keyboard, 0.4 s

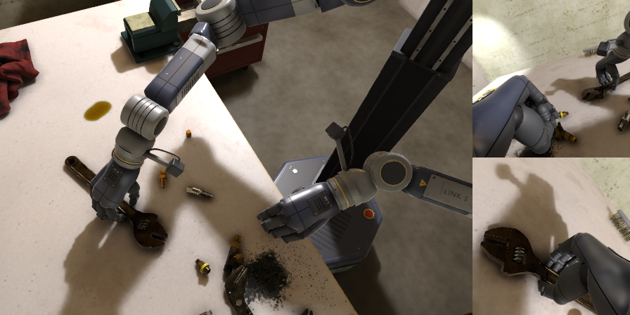R -184 758 309, 0 100 -1, -62 -1 -78, 25, tips 15 24 125, 21 63 126, 4 63 126, -13 63 122, -28 64 109. L 105 646 257, -57 82 4, 67 44 59, 0, tips 21 -44 80, 17 -47 124, 6 -44 75, -10 -40 66, -23 -39 59. Camera 773, 7 86 51, 100 -8 0

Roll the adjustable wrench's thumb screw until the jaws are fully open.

R> d1 x19 thumb 2 25 -9 index 0 -13 -5 middle 1 -7 -3 ring 0 -4 -1 little 0 -3 0
